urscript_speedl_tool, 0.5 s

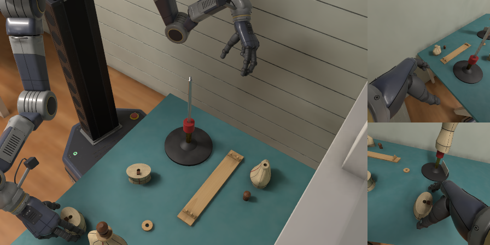R -317 942 436, 32 90 30, 69 0 -73, 96, tips 15 -11 123, 24 104 125, 6 104 126, -10 40 66, -21 39 59. L 173 788 920, -33 91 -26, -61 0 80, 92, tips 15 7 124, 23 -100 125, 7 -100 125, -10 -40 66, -21 -39 60. Base. Camera 989, 1 77 64, 100 -1 0

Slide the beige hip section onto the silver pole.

speedl(in_tool([-0.003, 0.000, 0.029, 0.00, 0.00, 0.00]), a=5) # right
rq_move(0) # right
set_thumb([0.000, 0.000, 0.000]) # right
set_index([0.000, 0.000, 0.000]) # right
set_middle([0.000, 0.000, 0.000]) # right
set_ring([0.000, 0.000, 0.000]) # right
set_little([0.000, 0.000, 0.000]) # right
speedl(in_tool([0.000, 0.000, 0.000, 0.00, 0.00, 0.00]), a=5) # left
rq_move(11) # left
set_thumb([0.000, 0.000, 0.000]) # left
set_index([0.000, 0.000, 0.000]) # left
set_middle([0.000, 0.000, 0.000]) # left
set_ring([0.000, 0.000, 0.000]) # left
set_little([0.000, 0.000, 0.000]) # left
set_base([0.000, 0.000, 0.000])
